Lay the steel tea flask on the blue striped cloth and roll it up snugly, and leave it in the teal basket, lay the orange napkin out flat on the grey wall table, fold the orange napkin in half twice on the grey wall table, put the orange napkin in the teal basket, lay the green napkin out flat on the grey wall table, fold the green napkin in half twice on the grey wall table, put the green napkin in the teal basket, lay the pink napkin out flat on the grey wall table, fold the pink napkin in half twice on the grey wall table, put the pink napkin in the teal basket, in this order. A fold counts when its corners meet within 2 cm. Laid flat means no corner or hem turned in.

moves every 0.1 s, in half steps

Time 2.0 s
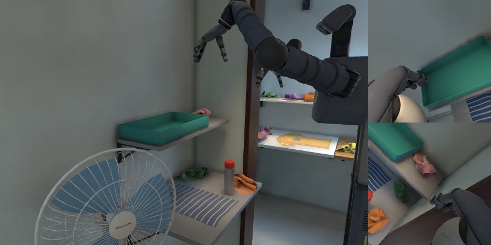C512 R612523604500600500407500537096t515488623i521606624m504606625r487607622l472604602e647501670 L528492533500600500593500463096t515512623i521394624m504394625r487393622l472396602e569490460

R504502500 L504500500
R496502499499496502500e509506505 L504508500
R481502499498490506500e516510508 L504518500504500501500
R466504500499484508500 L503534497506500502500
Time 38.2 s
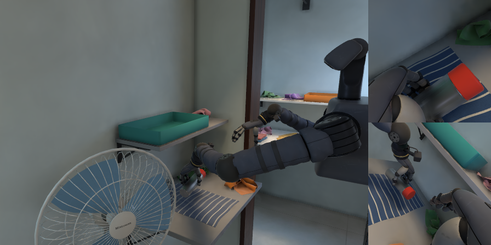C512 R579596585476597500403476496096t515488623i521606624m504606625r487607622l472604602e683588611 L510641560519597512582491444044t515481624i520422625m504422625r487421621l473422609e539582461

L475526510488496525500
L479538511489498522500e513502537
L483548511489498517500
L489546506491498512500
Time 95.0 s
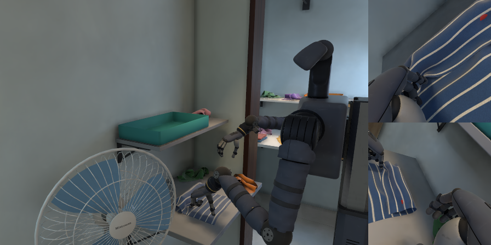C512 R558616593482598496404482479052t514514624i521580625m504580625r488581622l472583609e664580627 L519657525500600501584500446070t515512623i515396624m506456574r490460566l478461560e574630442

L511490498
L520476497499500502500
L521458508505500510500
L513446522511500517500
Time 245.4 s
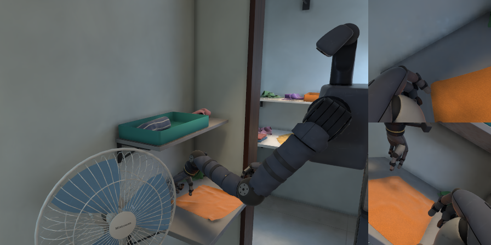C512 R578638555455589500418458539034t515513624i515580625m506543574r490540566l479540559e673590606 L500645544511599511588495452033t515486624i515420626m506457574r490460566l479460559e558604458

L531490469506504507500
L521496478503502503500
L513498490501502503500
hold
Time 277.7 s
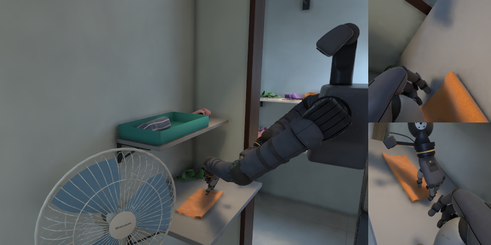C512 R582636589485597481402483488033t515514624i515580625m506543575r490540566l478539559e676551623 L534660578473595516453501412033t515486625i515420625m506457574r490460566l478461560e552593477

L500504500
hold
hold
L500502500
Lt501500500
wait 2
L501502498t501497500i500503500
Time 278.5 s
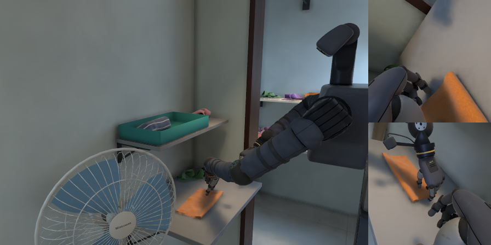C512 R582636589485597481402483488033t515514624i515580625m506543575r490540566l478539559e676551623 L534660578472595515453501412034t514487624i515420625m506457574r490460566l478461560e553593477

L499504497t501492499i501507499m500500499r500500499l501500499
L498504495t501487499i501512499m500500497r500500497l501500497
L496502494t501484498i501513498
L498502495m500500497r500500497l501500497
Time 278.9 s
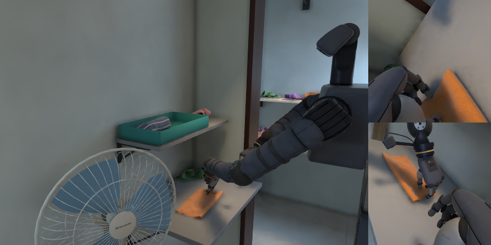C512 R582636589485597481402483488033t515514624i515580625m506543575r490540566l478539559e676551623 L533660577472595515453501412014t515474623i516433624m506457571r490460563l479461557e552593476

L498502495t502489498i501509498m500500497r500500497l501500497
L496502494t502491499i501508499m500500497
L496504494t501492499m500500497r500500497l500500498
L498504495t500498500i499502500m500500497r500499497l500500498
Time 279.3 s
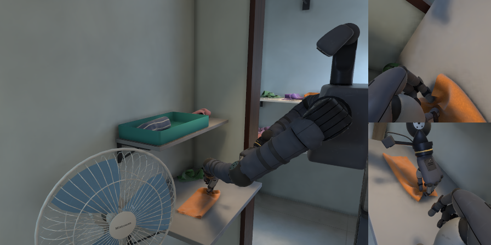C512 R582636589485597481402483488033t515514624i515580625m506543575r490540566l478539559e676551623 L532660576472595516453501412001t516465622i517441623m506457567r490460560l479461554e552593475

L498504495t500498500i499502500m500500497l500499498
L498504495t501496500i500504500m500500497r500499498
L497504492t501494499i501506499m500499498r500499498l500499499
Lt501496499m500499498l500499499
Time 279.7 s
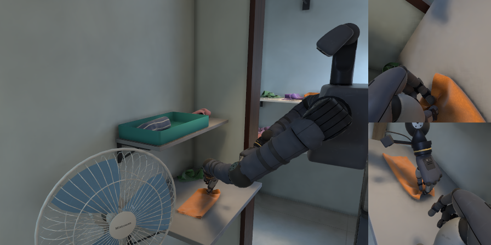C512 R582636589485597481402483488033t515514624i515580625m506543575r490540566l478539559e676551623 L532660575473595516453501412000t516461622i516443623m507456564r490459557l479460552e552593474

Lt500499500i500502500m500499499r500499499
Lt500502501i500499501r499498499l500499499
Lt500504502i500498502m500500501r499499501l500500501
Li499497502m500500503r500500502l500500502
Lt500503501m500500504r500501503l501501503
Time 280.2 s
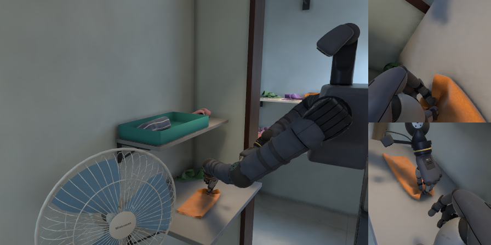C512 R582636589485597481402483488033t515514624i515580625m506543575r490540566l478539559e676551623 L532660575473595516453501412000t515463623i517444624m507456564r490458558l478459552e552593474

Lt500502501m500500505r500501503l501501503
Lm500501504r500501503l501501503
Lt500502501m500501504r500501503
Lr500501503l500500502
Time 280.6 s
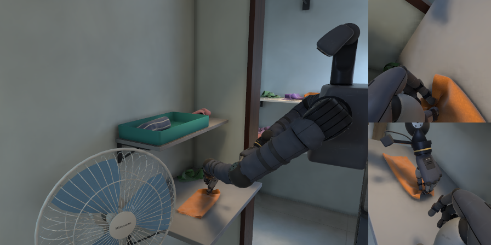C512 R582636589485597481402483488033t515514624i515580625m506543575r490540566l478539559e676551623 L532660575473595516453501412000t515463623i516443624m507457570r490459562l479460556e552593474

hold
Lt500503501i499496501m500500502r500500502l500500502
Lt500502501i500498501m499500504r500500503l500501503
L496504499t501496499i501503499m499500502r500500501l500501501
Lt501491497i501509497m500500497r500500497l500500498
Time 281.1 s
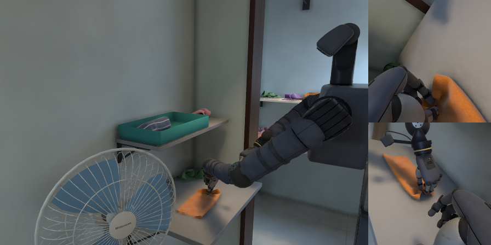C512 R582636589485597481402483488033t515514624i515580625m506543575r490540566l478539559e676551623 L532660575473595516453501412000t515462623i516444624m506457573r490460565l478461559e552593474

Lt501489496i502511496m500500497r500500497l501499497
Lm500500497r500500497
L499504497m500500497r500500497l501499498
Ll500500498
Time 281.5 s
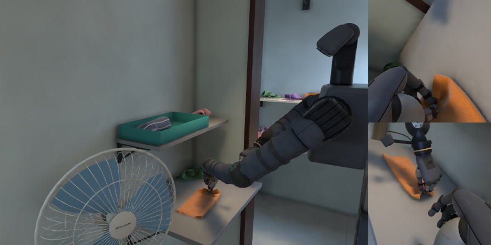C512 R582636589485597481402483488033t515514624i515580625m506543575r490540566l478539559e676551623 L532660575473595516453501412000t516460622i517445624m506457569r490460561l479460555e552593474

L499506497m500500497r500500497l500500498
Lm500500497r500499497l500500498
Lm500500497l500499498
Lm500500497r500499498l500499498
Lm500499498r500499498l500499498
Lm500499498
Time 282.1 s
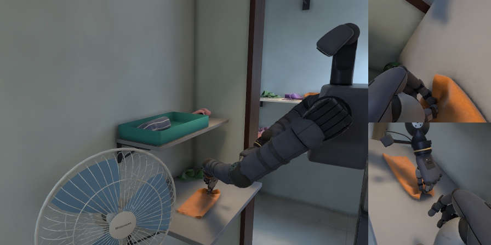C512 R582636589485597481402483488033t515514624i515580625m506543575r490540566l478539559e676551623 L532660575473595516453501412000t516460622i517445624m506456564r490458556l478459551e552593474

Lr499499499
Lm500499499r499499499
hold
Lr500499500
L498498499500500500500
L499494497
L498486495498500499500t501493498i501507497
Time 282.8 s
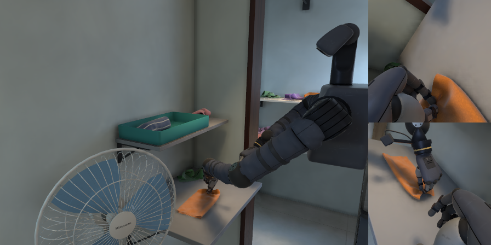C512 R582636589485597481402483488033t515514624i515580625m506543575r490540566l478539559e676551623 L532660575473595516453501412000t516460622i517446624m506455563r490457556l478458551e551593473

L497474492t500498500i500503499
L494466489503500499500t500499500i500501500m500500501
L489466483506502496500r500500501l501500501
L487470478509504493500i500501500m500501502
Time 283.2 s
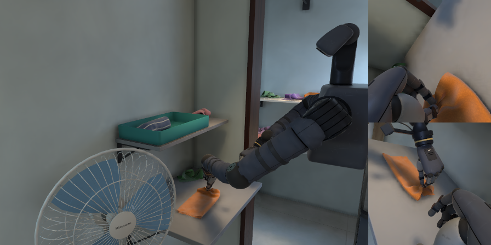C512 R582636589485597481402483488033t515514624i515580625m506543575r490540566l478539559e676551623 L531653572474595518452503412000t516460623i517446624m506455563r490457556l478458551e548592469

L485474473509504493500r500501501
L486478471508504495500
L483480472508504495500i500502500
L484482470508502495500r500500501
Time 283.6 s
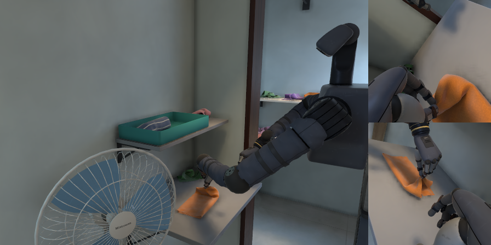C512 R582636589485597481402483488033t515514624i515580625m506543575r490540566l478539559e676551623 L527648566479595525450512414000t516459623i517446624m506456565r490458557l479459552e546593460

L484482468508502495500
L484486468508504495500t500496499i500504498
L483488467508504495500t499504502i499498501m500501505r500501504l500502504
L487492478t499500502i500501502m500501510r500502508l500502508
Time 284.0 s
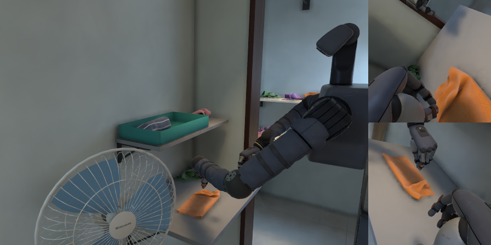C512 R582636589485597481402483488033t515514624i515580625m506543575r490540566l478539559e676551623 L524644559483593532449519416000t515460623i517447624m506456566r490458559l479459553e545593453

hold
Lt500496500i501504500
R498500499 L500500500t500499499i500502499
R488504498501500498500 L498500495500498500500i500500499
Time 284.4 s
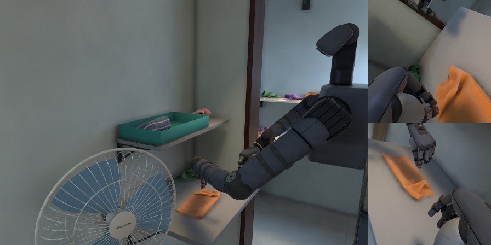C512 R582636589485597481402483488033t515514624i515580625m506543575r490540566l478539559e676551623 L523644558484593532449520417000t515460625i517448626m506457575r490460566l478461560e545593452

R476508495504502495500t500501500i500499500 L495500490499494497500t500501500i499498500
R462512494507502494500 L491502486497490497500t500503500i499493500
R451516494507502492500 L488502482497488497500t501500500i499492501
R445518492507502492500t500505500i500495500m500500499 L488502480496486494500t500504500i499491500
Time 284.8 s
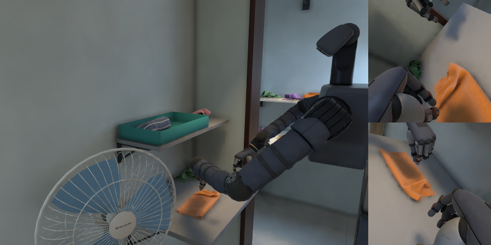C512 R574638587490598485401488488032t515515624i515579625m506543575r490540566l478539559e668555623 L522644555483594530455519413000t515463625i516445626m506457575r490460566l478461560e545593449

R446518490508502490500t500503500i500497500 L488504480496486494500t500502500i499497500
R446516490508504490500t500504500i500496500 L490506481497486497500t500505500i500496500
R446514490509504493500t500501500i500499500 L489506483497488497500
R449514489509502493500t500503500i500496500 L489506485495488496500t500505500i499495500
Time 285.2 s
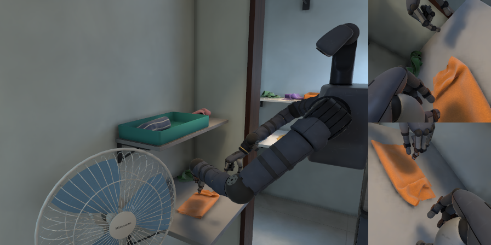C512 R562642585496599491401495490026t515519624i515575625m506543574r490540566l478539559e654560621 L519646551484595525465518408004t515467625i516439626m506457575r490460566l478461560e545593445

R447514488507502492500t500501500i500499500m500500501 L489506485495486496500t500503500i499498500
R445512487507500492500t500503500i500496500m501500500 L491508486498488495500t500504500i499496500
R446510485505498491500t500499500i500499500m500500501 L491508486498488493500
R446508483505496493500t500500501i499500500e433496478 L489506485498488493500t500503500i500496500
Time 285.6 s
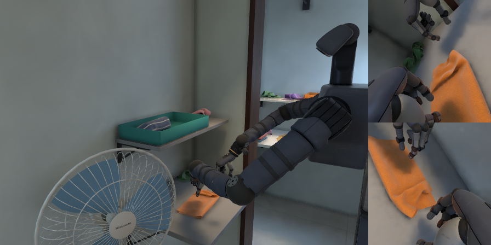C512 R551645583503600496401503490022t515520624i515572625m506543574r490540566l478539559e639562617 L517647548486597521475517405011t515472625i515435626m506457575r490460566l478461560e545593443

R447506482504496495500t500501500e437496475 L491506486500490496500
R448506480504496495500t500501500e440500472 L490508487500492496500t500502500i500498500
R447506482504498495500t500502500i500498500 L490510487498490495500t501503500i500498500
R446508483503498493500i500499500 L490514487498490493500i500498500
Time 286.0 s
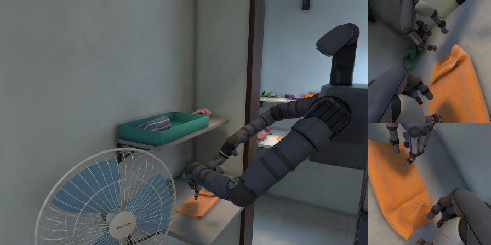C512 R539647579508600499401507487022t515521625i515573626m506543575r490540566l478539559e626562611 L515649545488597519483517403014t515474624i515433626m506457575r490460566l478461560e545594441

R447510486503496493500t500501500i500499500 L489516489500488494500t500502500i500497500
R452518492505496493500t500501500i500498500 L492524493498488493500t500502500i500497500
R458524499505496493500 L495532496498488493500
R473522504 L499532497
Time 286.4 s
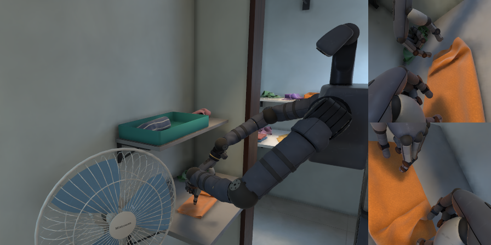C512 R528651577514599502402514484020t515522625i515572626m506543575r490540566l478539559e614564601 L513654543492598518493517402018t515476624i515429626m506457575r490460566l478461560e547595442

R488518504 L501528498
R497510503 L500516500
hold
L500498500
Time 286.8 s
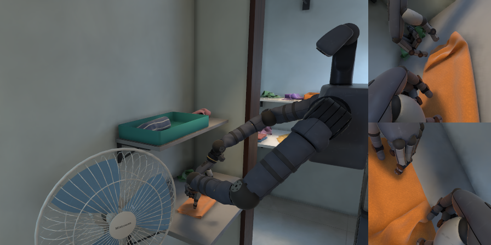C512 R527653577514599502402514484020t515522625i515571626m506543575r490540566l478539559e612566599 L513658543492598518493517402019t515477624i515429626m506457575r490460566l478461560e548597443

hold
hold
hold
R500508500
R498514499 L500502500500498500500
